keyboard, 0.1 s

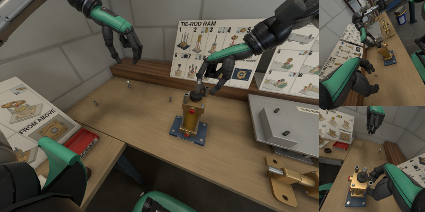R 141 212 282, -22 94 -25, -74 0 67, 20, tips 16 29 124, 24 64 125, 6 64 126, -10 40 66, -21 39 59. L -119 133 361, 1 100 0, -100 1 6, 40, tips 15 -20 125, 23 -74 125, 6 -75 126, -10 -41 66, -22 -39 60. Base. Head 24 36. Camera 1256, -5 71 71, 100 7 0

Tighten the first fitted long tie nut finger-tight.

R> q6 x8 thumb 0 1 0 index 0 -1 0
